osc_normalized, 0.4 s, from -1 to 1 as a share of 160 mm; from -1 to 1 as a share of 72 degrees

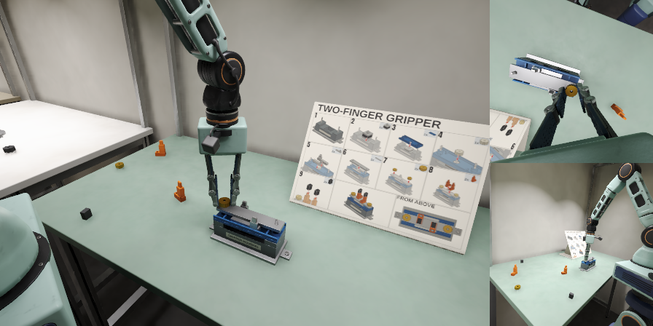R 425 48 109, 0 0 -100, -79 61 0, 27. Base. Camera 123 -346 460, 60 65 -47, 74 -67 1

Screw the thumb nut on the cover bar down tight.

[0.000, 0.000, 0.000, 0.000, 0.002, -0.005, 0.39, 0.000, 0.000, 0.000]
